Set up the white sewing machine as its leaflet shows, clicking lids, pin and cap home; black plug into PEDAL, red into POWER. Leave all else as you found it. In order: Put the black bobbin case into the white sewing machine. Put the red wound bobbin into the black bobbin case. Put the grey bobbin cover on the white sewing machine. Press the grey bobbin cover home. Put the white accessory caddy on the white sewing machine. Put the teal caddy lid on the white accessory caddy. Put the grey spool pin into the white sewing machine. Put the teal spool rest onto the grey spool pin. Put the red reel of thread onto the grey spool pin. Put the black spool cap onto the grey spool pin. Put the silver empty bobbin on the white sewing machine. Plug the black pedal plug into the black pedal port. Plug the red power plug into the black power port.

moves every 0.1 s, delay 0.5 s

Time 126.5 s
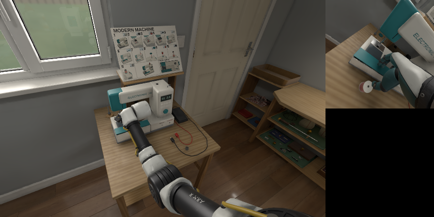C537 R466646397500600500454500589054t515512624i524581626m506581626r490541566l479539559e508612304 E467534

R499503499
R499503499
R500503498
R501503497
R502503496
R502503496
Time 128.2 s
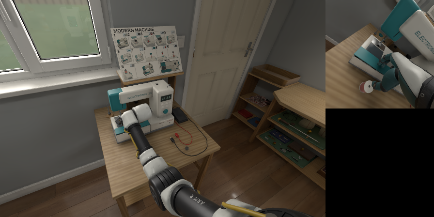C537 R467648397499600502454498589055t515512624i524582625m506582625r490541566l479539559e509614303 E467534

R502517496
R502515496
R502513496i500501501m500502502
R501510496
R501508496i500501501m500502502
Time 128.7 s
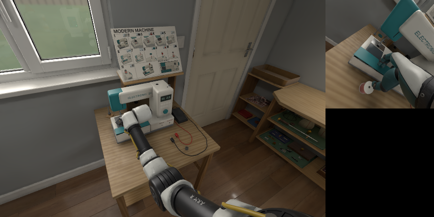C537 R466648399498600504454496589053t515512624i524580625m506580624r490541566l479539559e509614304 E467534

R501506496m500502502
R501504496
R501502497
R500500497m499501501
R500499497i499500500
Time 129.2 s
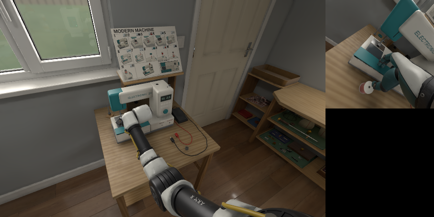C537 R466648398498600504454496589053t515512624i524581625m507580625r490541566l479539559e509614304 E467534

hold
hold
R501496498
R501493498i501500499m500499499
R500493499
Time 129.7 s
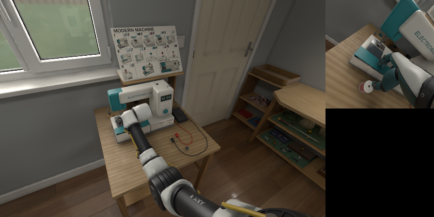C537 R467647397499600502454498589055t515512624i524582626m507582626r490541566l479539559e509613303 E467534

hold
hold
hold
R499493500
R498488501
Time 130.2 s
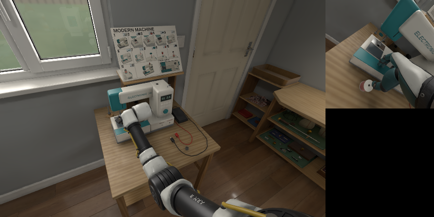C537 R467646396500600500454500589055t515512624i523582626m506582626r490541566l479539559e509613303 E467534

R498489501
hold
hold
hold
R500503498
R499508498
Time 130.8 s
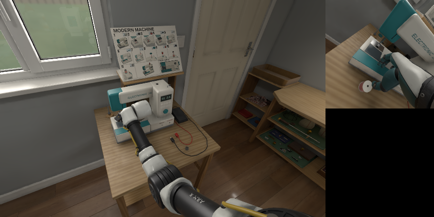C537 R467644397500600500454500589054t515512624i524582625m506582625r490541566l479539559e508612304 E467534

R499509498
R500505499
R500502499
hold
hold
hold
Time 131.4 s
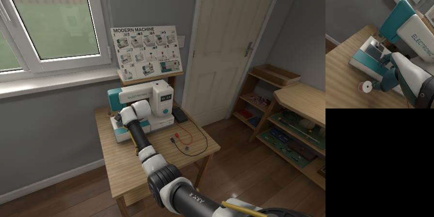C537 R466645397500600500454500589054t515512624i524582625m506582625r490541566l479539559e508612304 E467534

R500499499
R500502499
R500503499
R500504499
R500502498
R501501497
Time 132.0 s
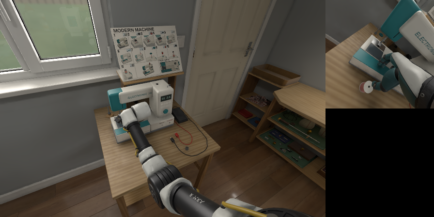C537 R466647397500600500454500589054t515512624i524582625m506582625r490541566l479539559e508612304 E467534

R502501496
R503501495m501499500
hold
hold
R500502498m500497500
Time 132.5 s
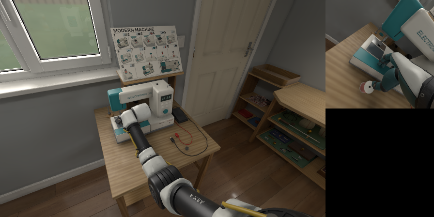C537 R466648397500600501454499589055t515512624i524582625m506582625r490541566l479539559e509613304 E467534

R500503498
R500505498
R500507498i500500501m499497501
R501509497
R501510497m499497501
R501513497
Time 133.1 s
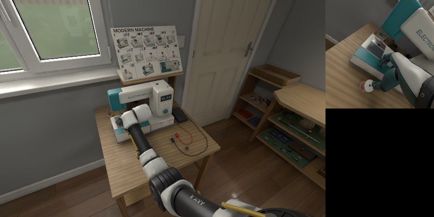C537 R467649397500600501454499589055t515512624i524581625m507583625r490541566l479539559e509614303 E467534

R501514497i500502500
R501515496
Ri500504500m500499501
R502515496
Rm500500502
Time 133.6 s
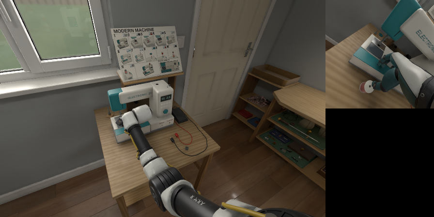C537 R467649398499600503454497589053t515512624i524580625m506581625r490541566l479539559e509614304 E467534

R502514496i500505501
R502512496
R501509496i500506501m500501502
R501507496
R501505497
R501503497i500504500
R501501497m499500501
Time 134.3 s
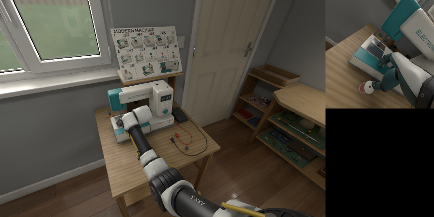C537 R466649398498600504453496588053t515512624i524579625m506580625r490541566l479539559e510614304 E467534

R501498497i500498500
R501496497i500496499
R500494497
R500494498
Rm500500499
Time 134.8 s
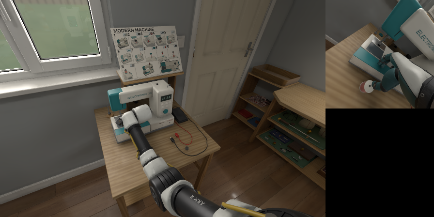C537 R467649397499600502453498588056t515512624i524585626m507582626r490541566l479539559e510614303 E467534

hold
hold
hold
R505486490500503500500t500511500i500489500m501489499
R511475481501506500500t500504500i500498500m501498499r500500499
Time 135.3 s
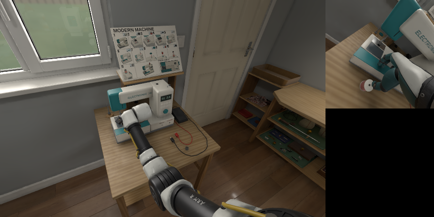C537 R467647396500600500454500589054t515512624i524581625m506581626r490541566l479539559e509614303 E467534

R517473473501509500500t500504500i500496500m500496500r500499500
R521479468500510500500t500503500i500496500m500496500
R522482466500511500500i500496500m500496500
R522482466500511500500i500496500m500495500
R522481466500511500500t500499500i500501500m500500501
R521483468500510499500t500502500i500499500m500499500r500501499l500500499
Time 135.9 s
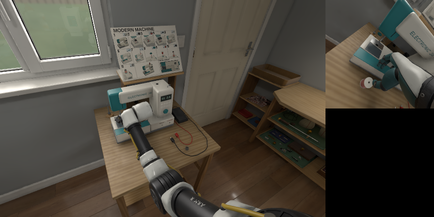C537 R469642393500600501457499590042t515518624i524575625m507575625r490541566l479539559e510616300 E467534

R513489479500506499500t500503500i500498500m500499500r500501500l500500501
R505495491t500503500i500499500m500498499r500500499l501500500
Ri500499500m500499500r500500501
Rt500502500m500498500r500500499l500500499
Rt499500500i500501500m500501500r500500501l500500501
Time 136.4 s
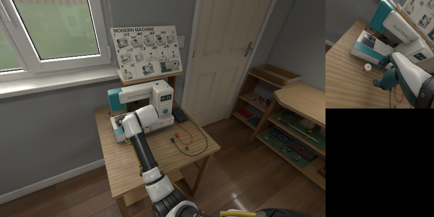C537 R481633377499600502475498597036t515521624i524572625m506572625r490540566l479539559e513624289 E467534

Rt500503500i500499500m500499500r500500499l500500499 B502502500
Rt499500500m500501500r500500501l500500501 B507507498
B514513497
Rt500499500 B521520495
B528527494
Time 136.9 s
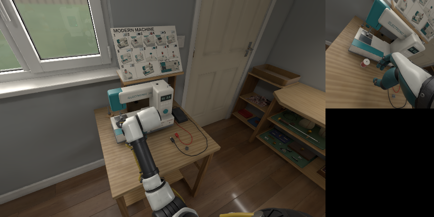C537 R484630372500600502480498598033t515523624i524571625m506570625r490540566l479539559e513626285 E467534

B534533492
Rm500499500 B539538491
B543542490
B546544490
B547545489
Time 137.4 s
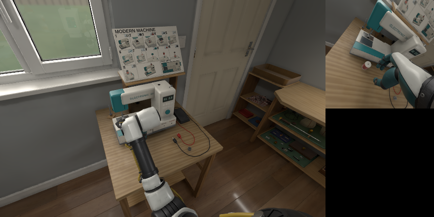C537 R483630372500600502480498598032t515524624i524570625m506571625r490540566l479539560e511626286 E467534

B549546489
B547544490
B546543490
B541539490
B537535491
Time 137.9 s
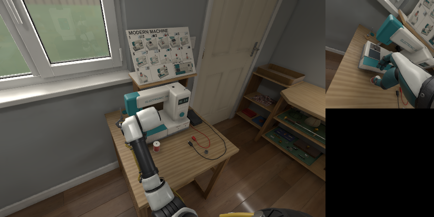C537 R484630372500600502480498598031t515524624i524570625m506570625r490540566l479539560e513626286 E467534

B532531493
B526525494
B518518496
B512512497
hold
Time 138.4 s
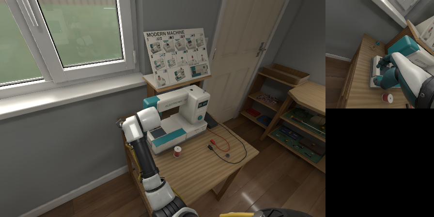C537 R485630372500600502480498598031t515524624i524570625m506570625r490540566l479539560e514626285 E467534

B505502497
B511505494
B519510490
B527515487
B534518483
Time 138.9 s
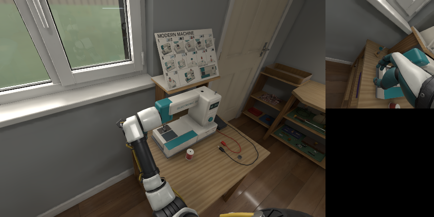C537 R485630371500600502480498598031t515524624i524570625m506570625r490540566l479539560e515626285 E467534

B538520480
B543522478
B545523477
B546524476
B546524476
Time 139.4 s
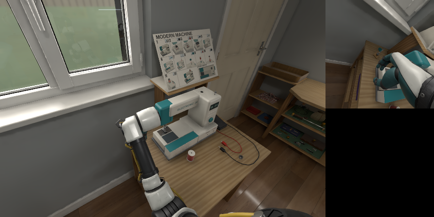C537 R483630372500600502480498598031t515524624i524570625m506570625r490540566l479539560e511626286 E467534

B546523476
R500498499 B543522477
B539520480
B534518483
B527514486
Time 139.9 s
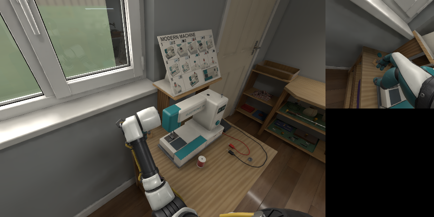C537 R484630372500600502480498598031t515524624i524570625m506570625r490540566l479539560e513626286 E467534

B520511489
B513507493
hold
hold
hold
